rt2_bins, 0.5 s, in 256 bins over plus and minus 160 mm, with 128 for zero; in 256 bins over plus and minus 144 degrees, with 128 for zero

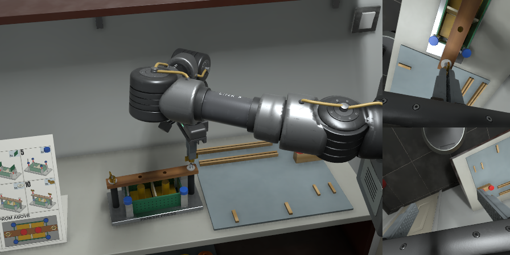R 381 -61 450, 0 0 -100, 0 100 0, 110. L 396 549 166, 0 0 -100, 93 38 0, 3. Base. Camera -712 527 1066, 81 2 -59, 1 -100 -1

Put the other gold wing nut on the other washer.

0 128 128 128 128 128 128 0 127 129 122 128 128 128 254 128 128 128
